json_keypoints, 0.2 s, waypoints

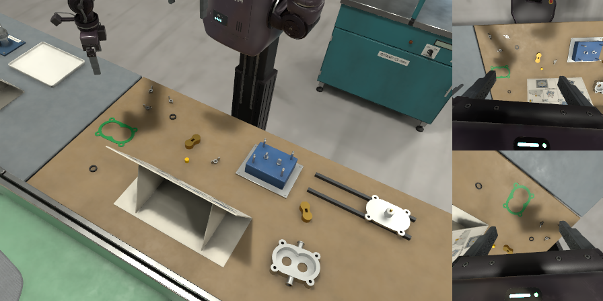R 504 -264 310, 0 0 -100, -68 -73 0, 110. L 305 -43 495, 0 0 -100, 0 100 0, 110. Base. Camera 1068 617 1088, -52 -33 -78, -59 81 5
{"right": {"points": [503.4, -263.6, 430.3, 548.0, -216.0, 310.4, 459.2, -311.0, 310.2]}, "left": {"points": [305.5, -43.9, 615.0, 305.2, 21.6, 495.2, 305.2, -108.4, 494.7]}, "base": [0.0, 0.0, 0.000]}

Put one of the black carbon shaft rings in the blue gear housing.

{"right": {"points": [503.0, -263.0, 430.6, 547.6, -215.6, 310.6, 458.8, -310.6, 310.6]}, "left": {"points": [304.7, -43.3, 615.2, 304.6, 21.9, 495.2, 304.6, -108.1, 495.1]}, "base": [0.1, -21.9, -0.025]}
